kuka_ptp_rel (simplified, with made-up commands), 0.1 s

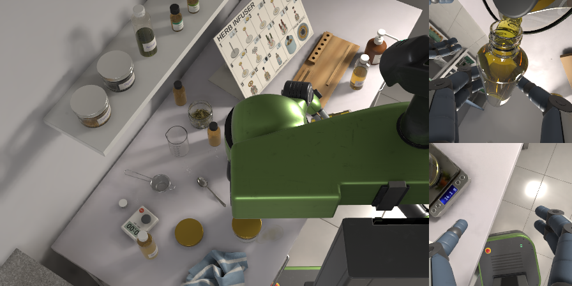R joints -24 -21 96 41 -39 86, 393 -60 50, 45 0 -89, -9 -99 -4, 100, tips 0 -59 146, 12 58 147, -12 58 147. L joints -17 10 78 11 -56 -137, 536 -24 122, -16 -59 -79, 92 21 -34, 41, tips 0 28 144, 12 -30 146, -12 -30 146. Torso joints 751. Base. Camera -367 270 1588, 49 4 -87, 1 -100 -5

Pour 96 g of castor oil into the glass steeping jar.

R: GRIP(99.7)
L: GRIP(26.5)
